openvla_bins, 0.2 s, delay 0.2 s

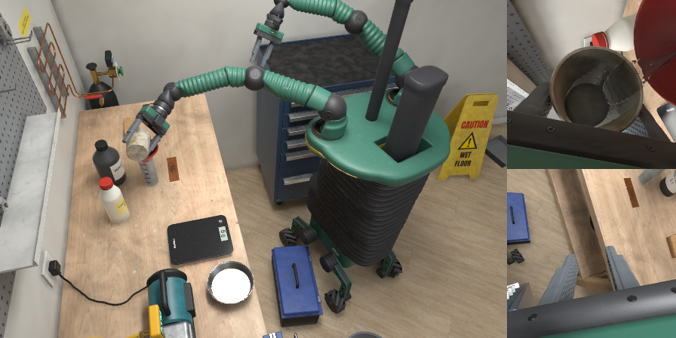R 18 -448 1637, -38 88 30, -87 -23 -43, 40. L -410 -75 1367, -41 82 -39, 55 57 61, 79. Base. Camera 1211, 0 -68 -73

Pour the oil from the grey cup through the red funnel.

128 128 128 128 128 128 93 128 122 129 109 130 126 161 128 128 128
